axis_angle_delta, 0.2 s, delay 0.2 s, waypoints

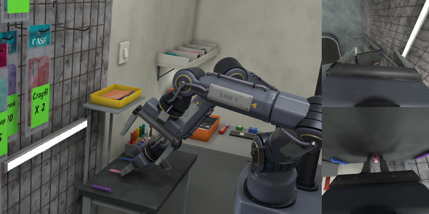R 592 75 18, 71 5 -71, -8 100 0, 23. L 373 432 290, 50 -2 -87, 86 7 50, 110. Base. Camera -66 1416 713, 36 -89 -28, -91 -40 10

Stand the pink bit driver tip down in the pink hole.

right position: 0.2 0.0 -0.1
left position: 0.0 0.0 0.0; rotation: 0.81 -0.52 0.27 0.1
base: 0.0 0.1 0.0
